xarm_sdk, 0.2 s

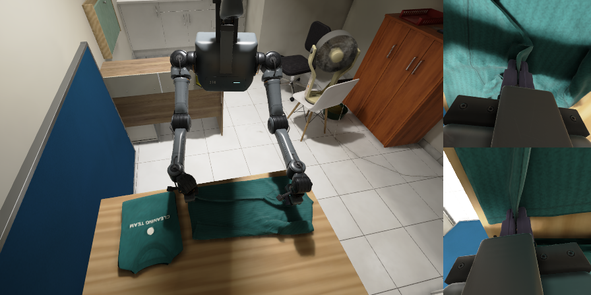R 610 -181 814, -20 -4 -98, 96 20 -20, 7. L 635 329 829, -13 -3 -99, 97 20 -13, 7. Base. Camera 1166 -19 1838, -67 0 -75, -1 100 1
right.set_servo_cartesian([610.4, -180.5, 813.9, -168.2, 0.1, 101.6])
right.set_gripper_position(59)
left.set_servo_cartesian([635.1, 329.3, 829.5, -172.5, -0.1, 101.5])
left.set_gripper_position(60)
base.move(0.0, 0.0, 0.0)

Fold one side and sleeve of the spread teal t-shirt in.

right.set_servo_cartesian([609.9, -180.6, 813.7, -168.2, 0.1, 101.6])
right.set_gripper_position(36)
left.set_servo_cartesian([627.8, 328.3, 845.5, -177.2, 0.2, 101.4])
left.set_gripper_position(36)
